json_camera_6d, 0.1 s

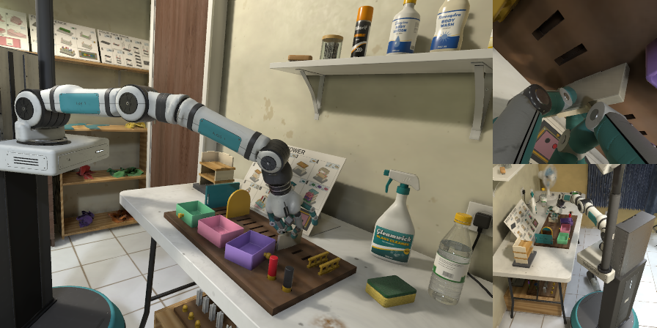R 128 199 832, 24 87 43, -60 -22 77, 8, tips 0 -11 147, -20 7 93, 7 11 147, -7 10 148, -76 -25 146. Base. Camera 1153, 10 -97 -20
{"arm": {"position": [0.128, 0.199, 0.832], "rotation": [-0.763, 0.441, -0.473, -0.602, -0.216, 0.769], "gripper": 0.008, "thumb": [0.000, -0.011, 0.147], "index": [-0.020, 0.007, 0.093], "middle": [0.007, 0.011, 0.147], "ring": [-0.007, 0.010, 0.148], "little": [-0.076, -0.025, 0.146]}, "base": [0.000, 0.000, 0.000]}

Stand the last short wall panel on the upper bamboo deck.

{"arm": {"position": [0.128, 0.199, 0.832], "rotation": [-0.763, 0.440, -0.473, -0.602, -0.216, 0.769], "gripper": 0.000, "thumb": [0.000, -0.006, 0.146], "index": [-0.020, 0.007, 0.093], "middle": [0.005, 0.007, 0.147], "ring": [-0.004, 0.007, 0.146], "little": [-0.077, -0.025, 0.146]}, "base": [0.000, 0.000, 0.000]}
